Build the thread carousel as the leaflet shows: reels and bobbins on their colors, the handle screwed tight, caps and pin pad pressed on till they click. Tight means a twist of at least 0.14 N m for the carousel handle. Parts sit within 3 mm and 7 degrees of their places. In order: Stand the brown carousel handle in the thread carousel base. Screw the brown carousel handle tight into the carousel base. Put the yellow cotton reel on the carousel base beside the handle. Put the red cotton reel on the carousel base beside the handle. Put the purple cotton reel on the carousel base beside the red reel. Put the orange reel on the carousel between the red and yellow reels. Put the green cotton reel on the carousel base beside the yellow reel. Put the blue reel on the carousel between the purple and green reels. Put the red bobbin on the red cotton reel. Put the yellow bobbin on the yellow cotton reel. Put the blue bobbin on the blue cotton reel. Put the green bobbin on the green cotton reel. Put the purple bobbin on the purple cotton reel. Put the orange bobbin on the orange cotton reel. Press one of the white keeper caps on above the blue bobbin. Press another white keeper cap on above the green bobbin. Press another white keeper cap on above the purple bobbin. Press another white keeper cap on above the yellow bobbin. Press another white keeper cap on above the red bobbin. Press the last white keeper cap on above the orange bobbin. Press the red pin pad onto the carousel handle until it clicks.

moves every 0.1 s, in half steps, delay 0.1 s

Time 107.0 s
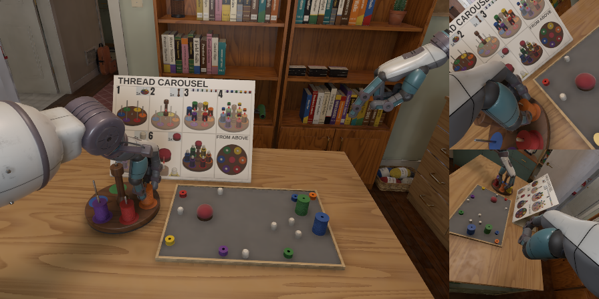C530 R602568417500600500404500528000t544596617i540636650m508550580e691550330 L456614397500600500480500402023t521464653i533421655m509420654e393547273

L500506500t500497500i500501500m500501500
Lt500501500i500499500m500499500
hold
Li500499500m500499500
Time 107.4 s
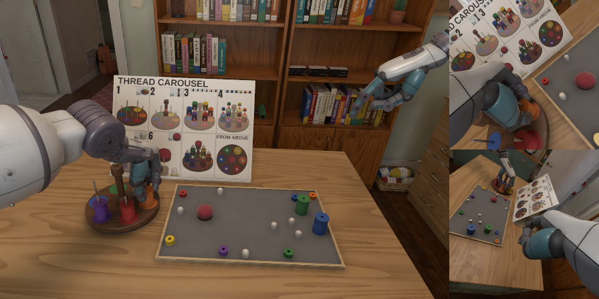C530 R602568417500600500404500528000t544596617i540636650m508550580e691551330 L456615397500600500480500402026t520465653i534420655m509419655e393547273

Lt500501500i500499500m500499500
Lt500503500i500496500m500497500
Lt501507500i500492500m500493500
Lm500494500
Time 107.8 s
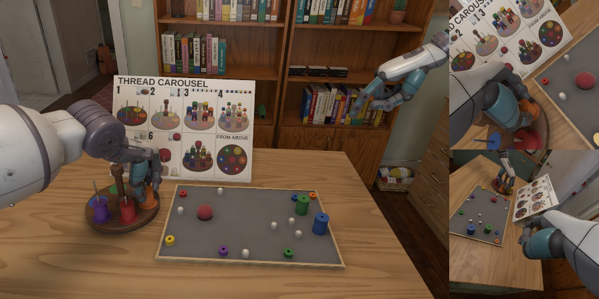C530 R602568417500600500404500528000t544596617i540636650m508550580e691551330 L456615397500600500480500402032t520468653i534416655m509415655e393547273

Lt501504500i500496500
hold
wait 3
L500484500
L500470500t500501500i500499500m500499500
